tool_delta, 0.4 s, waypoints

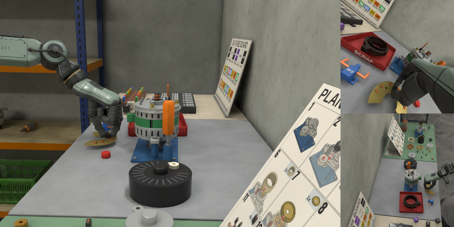R -177 288 903, 7 100 -1, 100 -7 -4, 2, tips 20 41 148, 21 71 150, 8 53 77, -13 50 69. Base. Camera 323, 0 25 97, 100 -2 0

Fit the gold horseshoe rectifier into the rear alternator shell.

R495528421500500500498t503523492i504478491m500500499r500502499 B500500500
